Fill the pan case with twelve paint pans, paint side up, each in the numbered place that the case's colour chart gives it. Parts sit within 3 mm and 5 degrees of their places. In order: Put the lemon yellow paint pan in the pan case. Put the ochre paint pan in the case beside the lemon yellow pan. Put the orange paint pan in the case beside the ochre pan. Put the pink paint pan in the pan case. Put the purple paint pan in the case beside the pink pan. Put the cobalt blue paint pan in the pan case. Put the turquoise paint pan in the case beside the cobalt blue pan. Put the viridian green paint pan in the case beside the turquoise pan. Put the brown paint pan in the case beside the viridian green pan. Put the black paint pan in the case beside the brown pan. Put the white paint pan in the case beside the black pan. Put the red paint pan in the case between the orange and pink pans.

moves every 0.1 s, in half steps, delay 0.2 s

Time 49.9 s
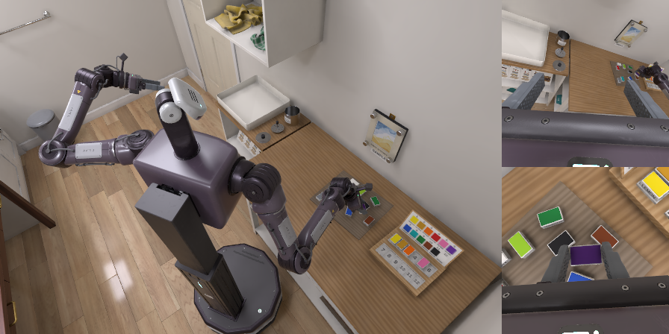C551 R595800413555583496493500400044e509749344 L384683506584548526546464419110e309681417

R574498402499536497500e514502514
R574498404499536497500e522498515
R572498403500536500500
R572498403500536500500
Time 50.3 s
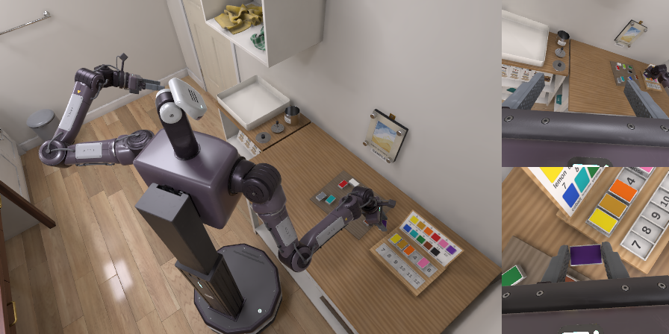C551 R612800392552583480465500406044e511750348 L384683506584548526546464419110e309681417

R572500403498536499500
R572498403498538499500
R570500407500538500500
R566502412501536498500
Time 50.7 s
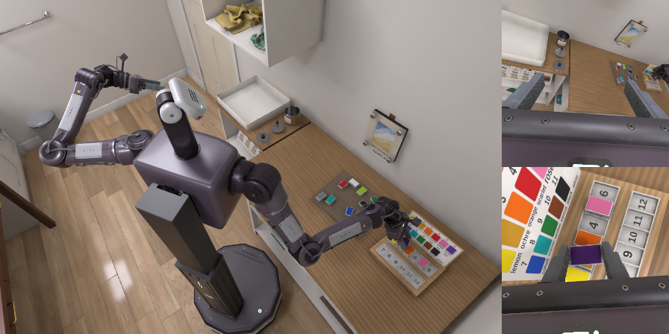C551 R628800371544583466440499420044e521747352 L384683506584548526546464419110e309681417

R555506425501532498500
R542510441501528498500
R526516461498522499500
R516520476498514499500
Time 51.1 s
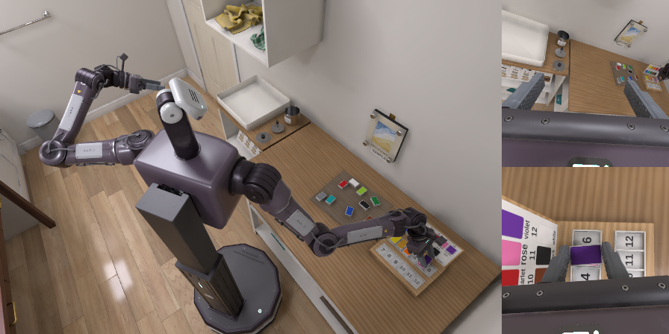C551 R640802354535583457422500437044e534740358 L384683506584548526546464419110e309681417

R506522490
R500520496
R498516499
R498514499500500500510
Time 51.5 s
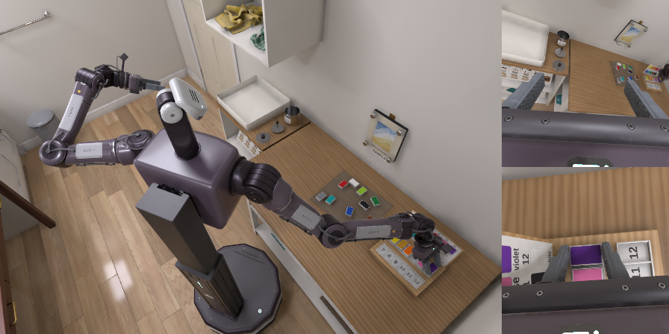C551 R642808351532583454418500442044e539737362 L384683506584548526546464419110e309681417

R498508499
R498504499
hold
hold
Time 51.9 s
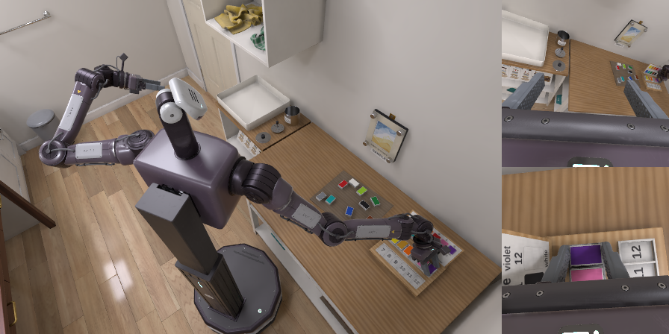C551 R642810351532583454418500442047e540737363 L384683506584548526546464419110e309681417

hold
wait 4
R496498499
hold
R496498500
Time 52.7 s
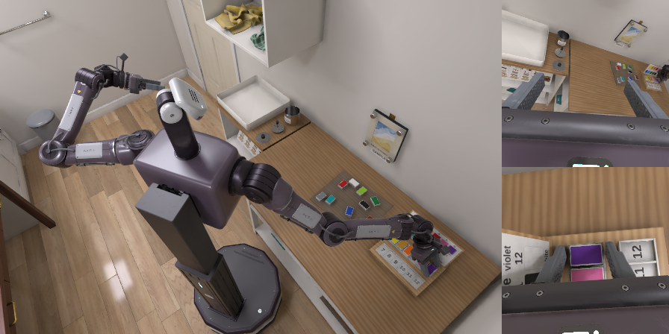C551 R642810351532583454418500442054e539737363 L384683506584548526546464419110e309681417

hold
R498498499
R499496497
R498482499
R497468501
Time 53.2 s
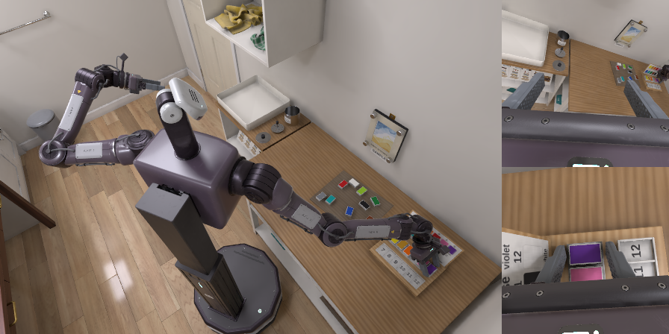C551 R642810351532583454418499443054e539737363 L384683506584548526546464419110e309681417

R487460510500496500500
R475460525500492500500
R453468548502488501500
R436476570502486501500e443538482
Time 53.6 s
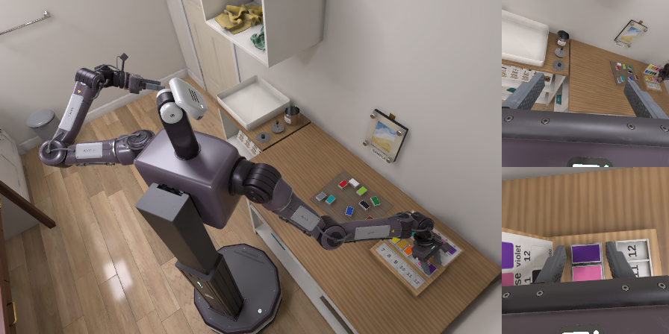C551 R640803353533583455419500441054e535740358 L384683506584548526546464419110e309681417

R426486581502484501500
R421494587502482501500
R418498588499482502500
R418500588501482503500
